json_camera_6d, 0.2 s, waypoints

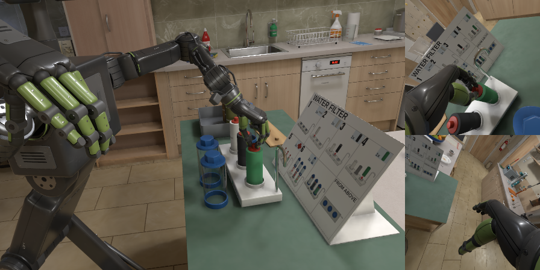R -167 3 342, 8 90 42, 98 0 -21, 96, tips 15 -12 123, 21 106 124, 4 106 125, -13 107 122, -28 104 102. L 157 25 902, 10 91 41, -95 -4 30, 7, tips 14 -36 124, 24 -58 125, 6 -57 124, -10 -43 56, -22 -41 51. Base. Camera 595, -9 -90 -42
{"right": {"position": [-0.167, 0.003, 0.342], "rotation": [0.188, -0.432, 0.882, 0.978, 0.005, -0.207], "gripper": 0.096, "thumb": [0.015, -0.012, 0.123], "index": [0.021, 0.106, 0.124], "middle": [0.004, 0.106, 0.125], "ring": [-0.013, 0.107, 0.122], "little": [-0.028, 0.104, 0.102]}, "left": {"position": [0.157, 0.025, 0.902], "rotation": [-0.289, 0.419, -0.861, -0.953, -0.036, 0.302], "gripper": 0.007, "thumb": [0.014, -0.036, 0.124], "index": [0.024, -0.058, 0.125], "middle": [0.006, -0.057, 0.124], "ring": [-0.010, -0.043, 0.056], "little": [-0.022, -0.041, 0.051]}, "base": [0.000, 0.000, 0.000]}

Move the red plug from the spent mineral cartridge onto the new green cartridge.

{"right": {"position": [-0.166, 0.004, 0.342], "rotation": [0.188, -0.431, 0.883, 0.978, 0.005, -0.206], "gripper": 0.096, "thumb": [0.015, -0.012, 0.123], "index": [0.021, 0.106, 0.124], "middle": [0.004, 0.106, 0.125], "ring": [-0.013, 0.107, 0.122], "little": [-0.028, 0.104, 0.102]}, "left": {"position": [0.156, 0.024, 0.902], "rotation": [-0.289, 0.420, -0.861, -0.953, -0.041, 0.300], "gripper": 0.000, "thumb": [0.016, -0.048, 0.120], "index": [0.022, -0.051, 0.123], "middle": [0.006, -0.052, 0.123], "ring": [-0.010, -0.043, 0.056], "little": [-0.021, -0.041, 0.051]}, "base": [0.000, 0.000, -0.001]}
